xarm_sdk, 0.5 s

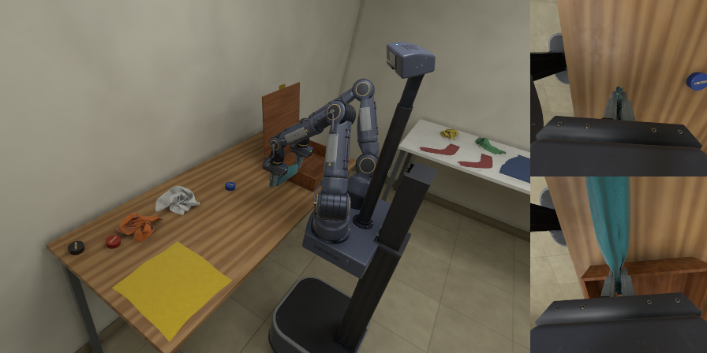R 407 -183 146, -1 0 -100, 100 0 -1, 8. L 409 56 145, 0 1 -100, 100 -1 0, 5. Base. Camera -205 1152 1006, 43 -72 -55, -81 -57 11
right.set_servo_cartesian([407.1, -182.6, 145.9, -179.7, 0.1, 89.7])
right.set_gripper_position(62)
left.set_servo_cartesian([408.6, 55.6, 145.2, -179.8, -0.3, 89.5])
left.set_gripper_position(40)
base.move(0.0, 0.0, 0.0)

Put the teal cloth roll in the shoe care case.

right.set_servo_cartesian([407.7, -182.5, 145.8, -179.6, 0.1, 89.7])
right.set_gripper_position(42)
left.set_servo_cartesian([409.3, 55.7, 145.1, -179.8, -0.3, 89.5])
left.set_gripper_position(21)
base.move(-0.1, -11.7, 0.0)
